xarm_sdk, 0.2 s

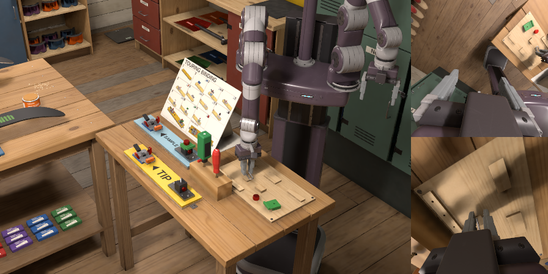R 309 -105 27, 0 0 -100, -68 73 0, 20. L 248 334 428, 0 0 -100, 0 -100 0, 94. Base. Camera 2002 431 1346, -77 -33 -55, -39 92 0
right.set_servo_cartesian([309.3, -104.6, 27.4, -179.8, 0.0, -137.0])
right.set_gripper_position(179)
left.set_servo_cartesian([248.5, 334.3, 428.2, -179.8, 0.3, 0.0])
left.set_gripper_position(850)
base.move(0.0, 0.0, 0.0)

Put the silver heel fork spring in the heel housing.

right.set_servo_cartesian([316.0, -102.7, 71.8, -179.8, 0.0, -136.5])
right.set_gripper_position(0)
left.set_servo_cartesian([248.7, 334.4, 428.4, -179.8, 0.2, 0.0])
base.move(0.1, 0.0, 0.0)
